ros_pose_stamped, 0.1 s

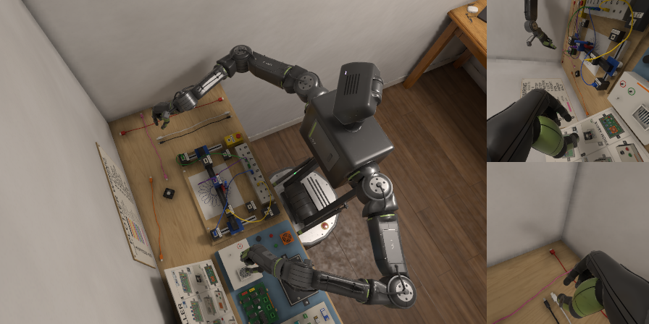R 600 -440 132, 34 19 -92, 51 -86 1, 7, tips 15 31 124, 15 62 126, 6 43 74, -10 40 66, -22 39 59. L 518 248 245, 67 0 -74, 0 100 0, 11, tips 15 -28 124, 15 -66 126, 6 -43 74, -10 -40 66, -21 -39 59. Base. Camera 608 332 1424, -19 -33 -92, -91 42 3
right_pose: {position: {x: 0.5997, y: -0.4405, z: 0.1323}, orientation: {x: -0.945, y: -0.263, z: -0.191, w: 0.046}}
right_gripper: {position: 0.0071}
right_thumb: {thumb_x: 0.0149, thumb_y: 0.0308, thumb_z: 0.1243}
right_index: {index_x: 0.0154, index_y: 0.0622, index_z: 0.1258}
right_middle: {middle_x: 0.0060, middle_y: 0.0435, middle_z: 0.0743}
right_ring: {ring_x: -0.0100, ring_y: 0.0403, ring_z: 0.0658}
right_little: {little_x: -0.0216, little_y: 0.0392, little_z: 0.0592}
left_pose: {position: {x: 0.5176, y: 0.2477, z: 0.2451}, orientation: {x: 0.000, y: 0.934, z: -0.002, w: 0.357}}
left_gripper: {position: 0.0112}
left_thumb: {thumb_x: 0.0149, thumb_y: -0.0284, thumb_z: 0.1240}
left_index: {index_x: 0.0152, index_y: -0.0659, index_z: 0.1255}
left_middle: {middle_x: 0.0062, middle_y: -0.0435, middle_z: 0.0740}
left_ring: {ring_x: -0.0098, ring_y: -0.0401, ring_z: 0.0660}
left_little: {little_x: -0.0214, little_y: -0.0390, little_z: 0.0594}
base: {forward: 0.0000, left: 0.0000, turn_left: 0.000}

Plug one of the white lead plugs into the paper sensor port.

right_pose: {position: {x: 0.5970, y: -0.4405, z: 0.1208}, orientation: {x: -0.955, y: -0.155, z: -0.248, w: 0.037}}
right_gripper: {position: 0.0074}
right_thumb: {thumb_x: 0.0151, thumb_y: 0.0304, thumb_z: 0.1248}
right_index: {index_x: 0.0152, index_y: 0.0629, index_z: 0.1259}
right_middle: {middle_x: 0.0060, middle_y: 0.0433, middle_z: 0.0742}
right_ring: {ring_x: -0.0100, ring_y: 0.0404, ring_z: 0.0666}
right_little: {little_x: -0.0214, little_y: 0.0392, little_z: 0.0592}
left_pose: {position: {x: 0.5178, y: 0.2477, z: 0.2450}, orientation: {x: 0.000, y: 0.934, z: -0.002, w: 0.357}}
left_gripper: {position: 0.0115}
left_thumb: {thumb_x: 0.0149, thumb_y: -0.0285, thumb_z: 0.1240}
left_index: {index_x: 0.0149, index_y: -0.0659, index_z: 0.1255}
left_middle: {middle_x: 0.0061, middle_y: -0.0436, middle_z: 0.0742}
left_ring: {ring_x: -0.0098, ring_y: -0.0401, ring_z: 0.0661}
left_little: {little_x: -0.0208, little_y: -0.0395, little_z: 0.0587}
